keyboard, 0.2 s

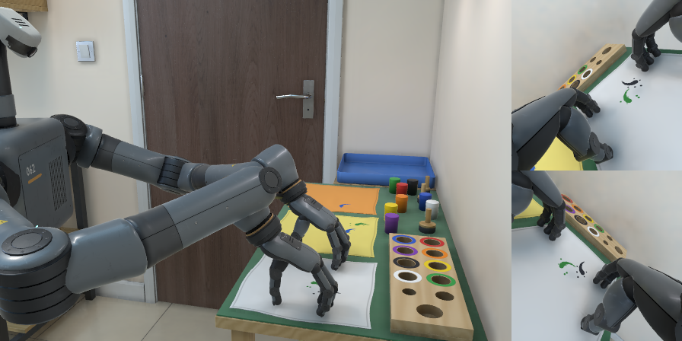R 76 443 756, 1 100 0, 99 -1 -16, 64, tips 16 6 124, 27 86 125, 6 88 125, -16 85 121. L 128 443 920, 1 100 0, -92 1 39, 65, tips 17 -6 124, 27 -87 125, 6 -89 125, -16 -86 121. Base. Camera 1220, 0 26 97, 100 1 0

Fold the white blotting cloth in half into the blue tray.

R> x27 thumb 0 5 -1 index -1 -5 0 middle 0 -3 0 ring 0 -3 0 L> x38 thumb 1 -16 -3 index -1 9 0 middle 0 6 -1 ring 0 2 0
